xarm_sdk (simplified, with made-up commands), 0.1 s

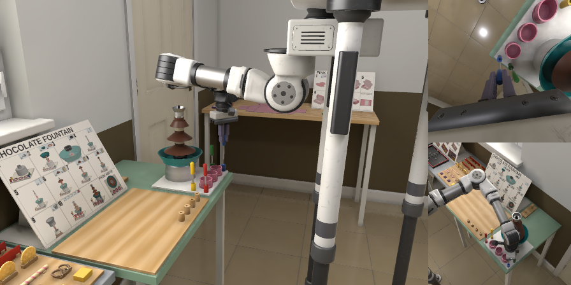R 513 -406 154, 0 0 -100, 67 74 0, 12. Base. Camera 176 947 562, 26 -92 -29, -96 -27 0
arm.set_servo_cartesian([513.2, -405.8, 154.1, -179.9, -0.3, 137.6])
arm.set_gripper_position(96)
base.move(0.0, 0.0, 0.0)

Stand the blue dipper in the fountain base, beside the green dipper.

arm.set_servo_cartesian([513.0, -405.6, 148.0, -179.9, -0.2, 137.6])
arm.set_gripper_position(4)
